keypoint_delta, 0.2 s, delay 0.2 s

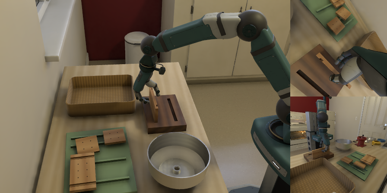R 36 743 1041, 49 85 17, -84 52 -16, 34, tips 15 19 125, 24 69 125, 4 68 124. Base. Camera 853, 1 58 82, 100 -1 0

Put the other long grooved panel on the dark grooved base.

R458468434479515505484503504t500502500i498501500m500502501 B500500500
